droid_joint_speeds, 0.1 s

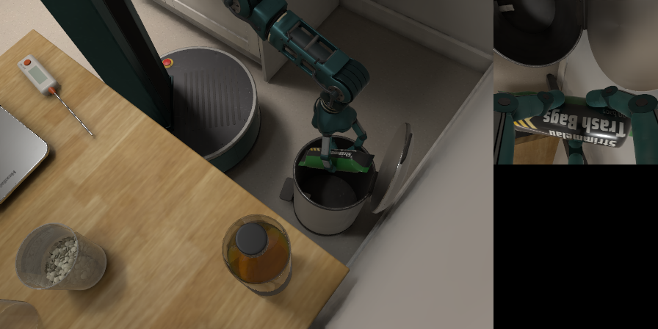R joints 47 56 21 1 -91 18, 458 -447 572, 14 -42 -89, 41 -80 44, 46, tips 0 -24 147, 20 11 147, -41 24 153. Torso joints 428. Camera 297 -823 1412, -7 41 -91, 99 -9 -12

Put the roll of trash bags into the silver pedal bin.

[0.03, -0.18, -0.14, 0.40, 0.46, 0.22, 0.79, 0.000, 0.000, 0.000, 0.000, 0.000, 0.000, 0.000, 0.000, 0.000, 0.003]
